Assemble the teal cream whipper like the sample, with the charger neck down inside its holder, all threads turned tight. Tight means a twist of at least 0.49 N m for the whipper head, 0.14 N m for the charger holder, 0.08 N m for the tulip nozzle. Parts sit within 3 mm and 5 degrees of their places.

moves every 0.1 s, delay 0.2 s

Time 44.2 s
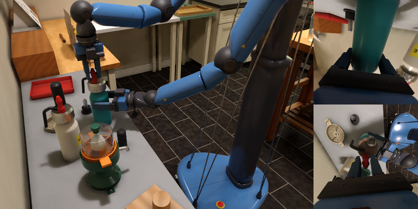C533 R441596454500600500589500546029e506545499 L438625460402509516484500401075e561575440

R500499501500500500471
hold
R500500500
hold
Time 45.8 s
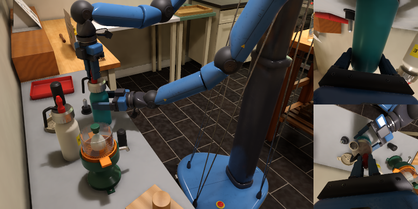C533 R441596454500600500576500435018e506546499 L438625460402509516484500401075e561575440

R500500500500552500500
R500500500500552500500
R500500500500552500500
R500500501500552500500
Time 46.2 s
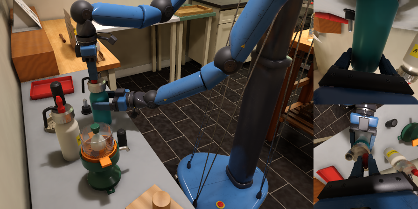C533 R441596454500600500508500400018e506545499 L437625460402509516484500401075e561575440

R500500501500552500500
R500500501500552500500
R500500500501552500500
R500500500501551500500
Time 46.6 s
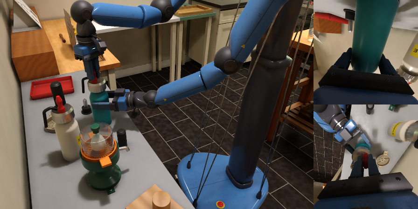C533 R441596454500600499435500424018e506546499 L437625460402509516484500401075e561575440

R500500501500551500500
R500500501500552500500
R500500501500552500500
R500500500500552500500
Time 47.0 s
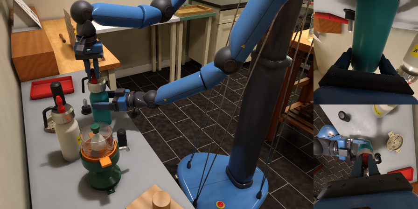C533 R440596454500600500400500493018e506546499 L437625460402509516484500401075e561575440

R500500500500549500511
R500500500500533500500
R501500501500516500500
R501500501500506500500
